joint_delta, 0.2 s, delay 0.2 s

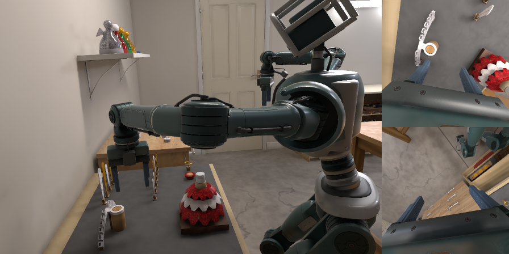R joints 42 119 -24 130 -60 92 -156, 248 -397 1068, 0 0 -100, 0 100 0, 110. L joints 108 61 -110 88 -81 85 -24, 492 379 953, 0 -1 -100, -75 -66 0, 72. Torso joints 362. Base. Camera 25 931 1306, 42 -87 -26, -90 -42 -5

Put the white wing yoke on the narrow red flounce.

R502501498500501500499500 L415418507311507448289500 B500500500
